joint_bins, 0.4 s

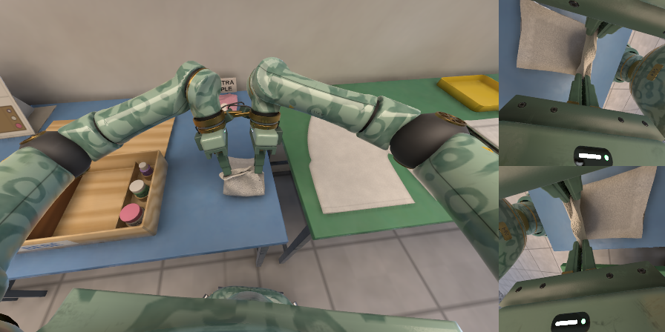R joints 88 10 -80 82 139 -123 16, 447 0 101, -34 5 -94, 93 17 -33, 4. L joints 77 29 -66 101 -131 123 128, 436 83 102, -29 -22 -93, -93 -16 33, 4. Torso joints 262. Base. Head 4 54. Camera 171 5 487, 59 4 -81, 7 -100 0

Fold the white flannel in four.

129 106 127 69 139 113 103 0 135 120 121 89 136 128 100 1 128 128 128 128 128 128
